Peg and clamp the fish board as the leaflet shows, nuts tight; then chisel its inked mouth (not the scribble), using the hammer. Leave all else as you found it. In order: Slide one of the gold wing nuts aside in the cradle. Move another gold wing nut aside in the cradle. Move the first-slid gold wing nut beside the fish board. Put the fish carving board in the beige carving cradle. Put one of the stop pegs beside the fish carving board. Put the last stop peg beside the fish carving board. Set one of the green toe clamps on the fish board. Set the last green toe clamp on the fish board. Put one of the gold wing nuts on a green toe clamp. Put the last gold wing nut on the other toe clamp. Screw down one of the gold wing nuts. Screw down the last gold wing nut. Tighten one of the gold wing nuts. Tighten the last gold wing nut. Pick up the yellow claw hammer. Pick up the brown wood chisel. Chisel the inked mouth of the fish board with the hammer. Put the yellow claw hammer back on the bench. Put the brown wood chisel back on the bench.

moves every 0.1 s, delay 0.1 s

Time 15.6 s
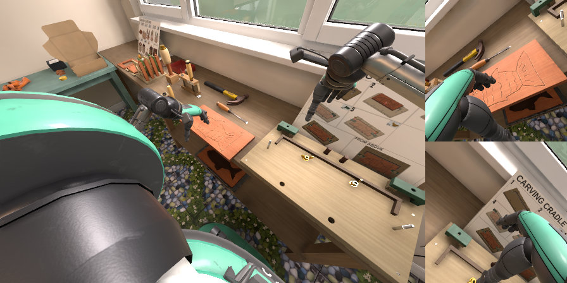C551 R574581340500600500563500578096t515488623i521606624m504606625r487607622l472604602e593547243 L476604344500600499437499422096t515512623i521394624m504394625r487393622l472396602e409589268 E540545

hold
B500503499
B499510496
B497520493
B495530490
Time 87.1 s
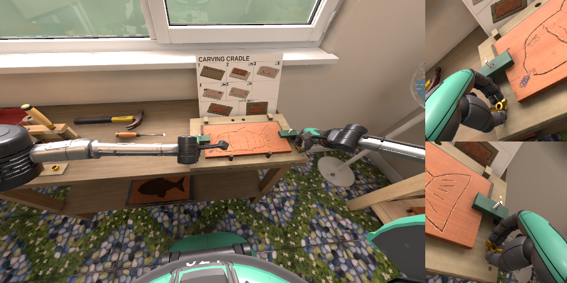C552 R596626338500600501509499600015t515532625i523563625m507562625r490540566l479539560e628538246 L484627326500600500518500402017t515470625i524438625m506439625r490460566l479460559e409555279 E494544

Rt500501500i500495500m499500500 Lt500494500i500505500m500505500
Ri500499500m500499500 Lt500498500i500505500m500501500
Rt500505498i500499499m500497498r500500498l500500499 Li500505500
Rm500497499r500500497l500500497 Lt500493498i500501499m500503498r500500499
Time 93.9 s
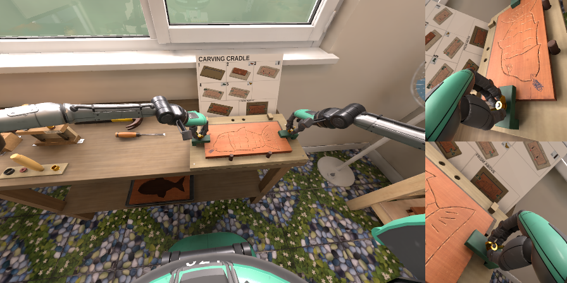C552 R589617355500600509476491597009t515535625i524559626m506560626r490541559l478540554e626545252 L487617345498600509420504441009t515467625i523442626m506443626r490459559l478459554e406539280 E494544

Rt499500500i500499500m499500500 Lt500501500i500500501m500501500
Rt499499500i500501500m500501500 Li500499500m500499500
Rt500498500i500501500m500502500 Lt500502500i500498500m500498500
R500501500t500497500i500502500m500502500 Lt500502500i500497500m500497500
Rt500497500i500503500m500503500 Lt500503500i500497500m500496500
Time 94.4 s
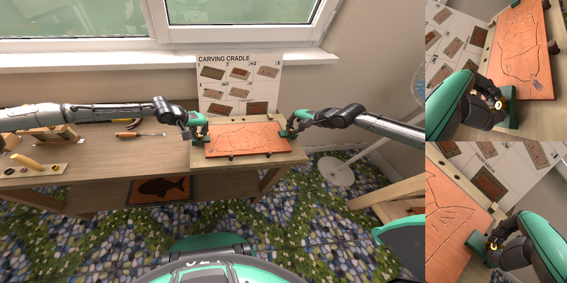C552 R589617355500600509476491597013t514533625i524561626m506561626r490541559l478540554e626545252 L487617345498600509420504440012t515468625i524440626m506442626r490459559l478459554e406539280 E494544

Rt500496500i499504500 Lt500504500i500496500
Lm500498500
Rt500499500r500500502l500500502 L500499500t500500499m500497500r500500501l500500501
Rt501500500i500500499r500500503l500500503 Lt500498500m500498500r500500502l500500502
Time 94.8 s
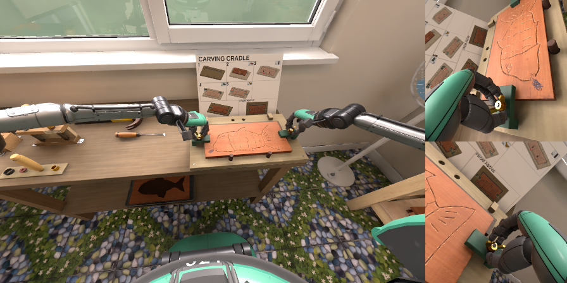C552 R589617355500600509477491597020t514529625i523565626m506564626r490541559l478540554e626545252 L487617345498600509420504440020t515472625i524436626m506438626r490459559l478459554e406539280 E494544

Rt501501500r500501503l500500503 Li500501499r500500503
Ri501499500r500500502 Lr500499503
Rr500500502l500500502 Lr500500503l501500502
Ri500499500 Lm501500499
Rr500500502 Lr500500502
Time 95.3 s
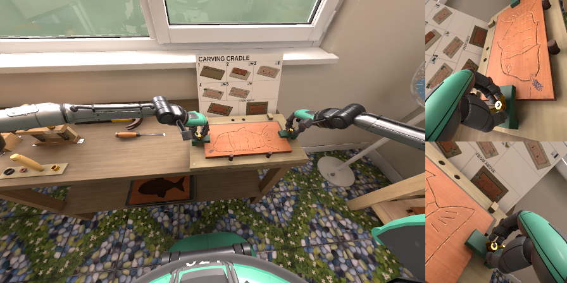C552 R589617355500600509477491597019t515530625i524564626m506564626r490542563l478540557e626545252 L487617345498600509420504440019t515470625i524437625m506436626r490458563l478459556e406539280 E494544

R500494500499499500500 L500494500r500500501l500500501e501494501
R500484501499497500500r500499501l501499501 L501485500499498500500r500501501
R501481502499492500500r500499501 L502482500499493500500
R501487503498487499500 L502487501498488499500r500501501l501501501
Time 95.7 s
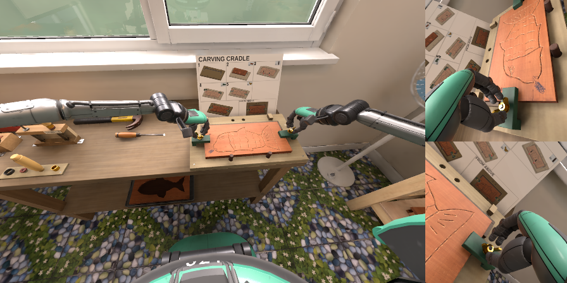C552 R589613355500600508473492596018t515530625i524563625m506564626r490541565l478540559e626544252 L488613345498600508421504439019t515470625i524437625m507436625r490459565l478460558e406537280 E494544

R501493505498483499500 L503493502498484499500
R501495506498482500500 L504495504498483499500
R501495506498482500500 L504495504498483498500l500501501
R501494506498481499500 L503495503498483498500
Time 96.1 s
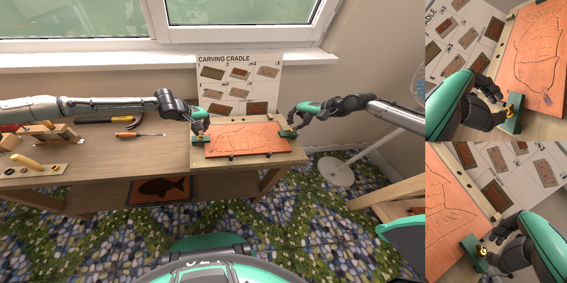C552 R590610357499600505451495587018t515530625i524563625m506564626r490541566l479539559e625545254 L489610346498600505437503422019t515470625i524437625m507436625r490460566l479461559e407536280 E494544

R500494505497481499500 L503495502498483499500e508499505
R500494505497481499500e491507517 L504495502498483499500e509497506
R500495505498483499500 L504495502498484499500
R500496504499486500500 L503496502498487499500
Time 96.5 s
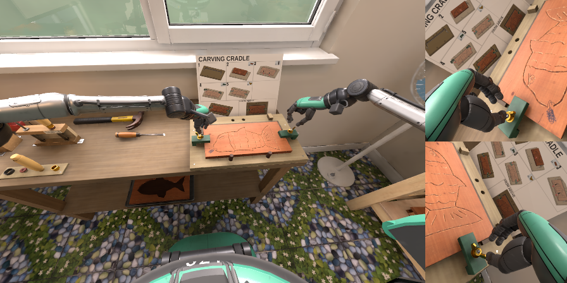C552 R590607359500600502429499571018t515530625i524563625m506564626r490541566l479539559e622549261 L490608347500600502458502409019t515470625i524437625m507436625r490460566l478461560e409536282 E494544

R500497502499491500500 L501498501499491500500
R500498501499496500500 L500499500
hold
hold
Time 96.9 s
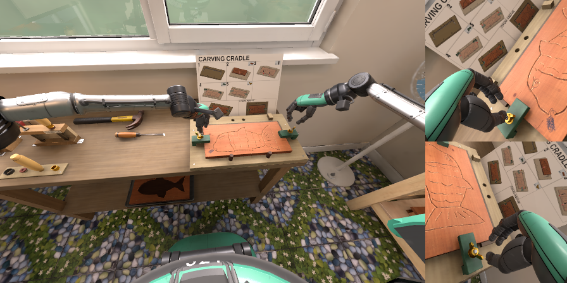C552 R590606360499600500422499562018t515530625i524563625m506564626r490541566l479539559e619551265 L491607348500600501469500405019t515470625i524437625m507436625r490460566l478461560e411536283 E494544

hold
Lt504498500i501495501m500499501
Lt527486496i502476502m500486504r500500505l501500501
Lt546468484i503447492m500461505r499491535l500500514
Lt544452469i502437479m499435492r494449554l492477541
Lt519445458i500451474m498431476r493404530l483436537
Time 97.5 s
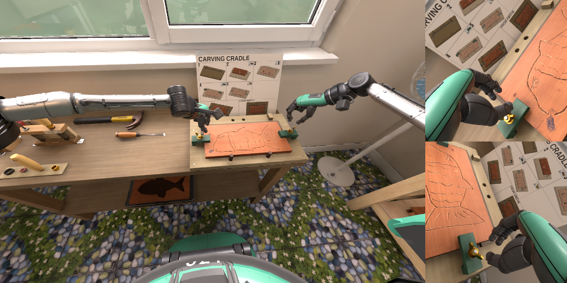C552 R590606360499600500422499562018t515530625i524563625m506564626r490541566l479539559e619551265 L491607348500600501468500405027t543457621i526410626m507419630r490461577l479462563e411536283 E494544

Lt495455463i500473480m498455477r494412499l479423511
Lt489476479i500488489m498481486l487444487
Lt493493495i499499500m499498497l497478487
Lt499508507i493522518m499522514r501506504l500496497
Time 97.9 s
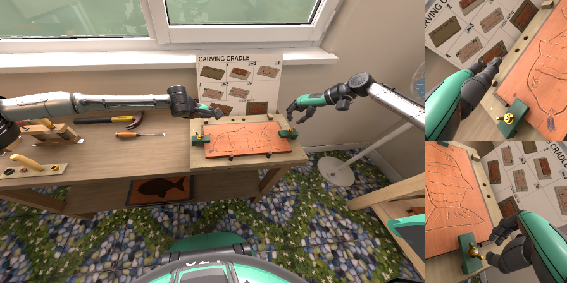C552 R590606360499600500422499562018t515530625i524563625m506564626r490541566l479539559e619551265 L491607348500600501468501405029t561399575i527359599m505351608r483364606l459387594e411536283 E494544

Lt494522513i490555529m499569516r502543516l502515510
Lt483535512i493580521m501596483r506586497l511558510
Lt470543501i498569506m502575454r506583460l517575480
Lt472536493i501541496m502533457r504549451l513555460
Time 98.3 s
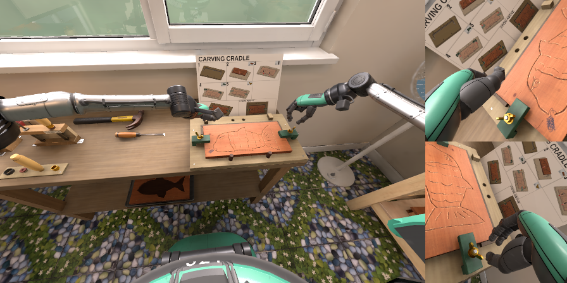C552 R590606360499600500422499562018t515530625i524563625m506564626r490541566l479539559e619551265 L491607348500600501468500405000t551419588i517411628m504423621r486411619l463406603e411536283 E494544

Lt481523495i501514497l509519464
Lt492508496m501502493l503502484
Lt496504497i500502500m501501495r500500494l501500495
Rt504502500i501505501 Ll501500497
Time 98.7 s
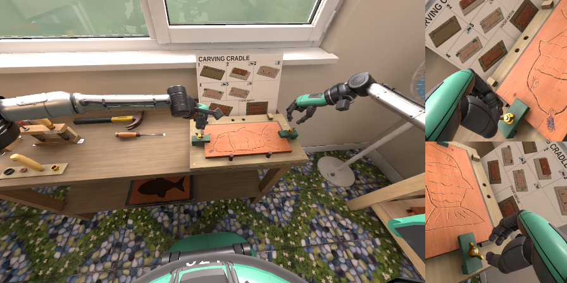C552 R590606360499600500422499562018t515530625i524563625m506564626r490541566l479539559e619551265 L491607348500600501468501405000t523454583i518451625m506456578r490460571l477461563e411536283 E494544

Rt528514497i502526501m501512503r500499507l500500501
Rt546532484i503551493m501543503r499507532l500499514
Rt544548468i502562479m499571489r494547553l492521540
Rt519554458i501552472m498566479r494592532l483565537
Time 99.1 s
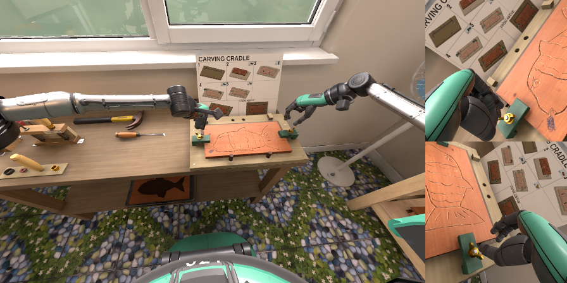C552 R590606360499600500422499562027t543543622i526590626m507581630r489539578l479538563e619551265 L491607348500600501468501405000t521456580i518453624m507457574r490460566l478461560e411536283 E494544

Rt496543465i500527480r494590501l479577513
Rt488526478i500511490l488560485
Rt492509493i498499501m499502498l497524484
Rt498495504i493478518m499477513r500495503l500506495
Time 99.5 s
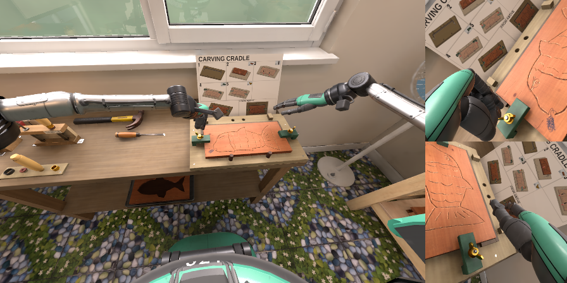C552 R590606360499600500422499562030t563597579i527640600m505645610r483632609l460607599e619551265 L491607348500600501468500405000t521456580i518453624m507457574r490460566l478461560e411536283 E494544

Rt495479512i490445529m499431513r502455517l502481512
Rt485466512i493420521m501406479r505413497l511438511
Rt473457503i498434507m502428453r507416460l517423481
Rt471462494i500465498m502469456r506452447l514445458
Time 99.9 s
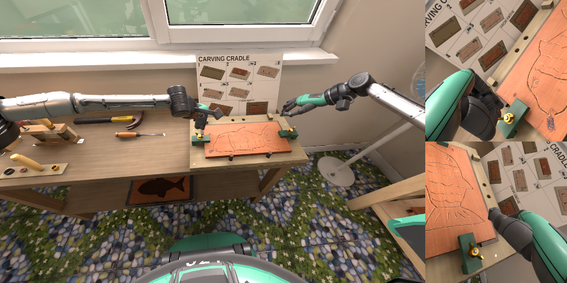C552 R590606360499600500422499562000t551583587i516589628m504575620r484588620l464593603e619551265 L491607348500600501468500405000t521456580i518453624m507457574r490460566l478461560e411536283 E494544

Rt482476494l509481466
Rt490488498i500497499m501499494l503498487
Rt496496498i500495499m500500497r500500497l501500495
R500505500t497498498 L500504500
